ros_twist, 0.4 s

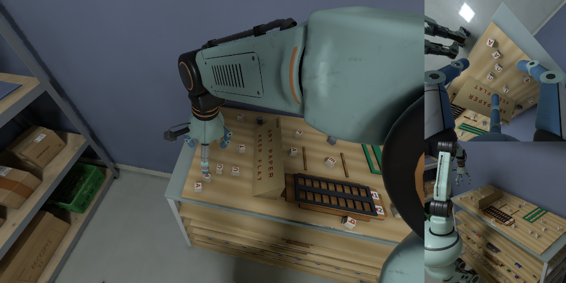R 360 303 1042, 0 0 -100, 99 15 0, 93, tips 0 -59 147, 45 26 147, -45 26 147. Base. Camera 48 225 1489, 61 12 -78, 20 -98 0

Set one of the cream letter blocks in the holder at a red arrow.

twist: {linear: {x: 0.005, y: 0.001, z: -0.088}, angular: {x: 0.02, y: 0.00, z: -1.82}}
gripper: {position: 0.062}
thumb: {thumb_x: 0.000, thumb_y: 0.024, thumb_z: 0.000}
index: {index_x: -0.031, index_y: -0.017, index_z: 0.000}
middle: {middle_x: 0.031, middle_y: -0.017, middle_z: 0.000}
cmd_vel: {linear: {x: 0.000, y: 0.000}, angular: {z: 0.000}}
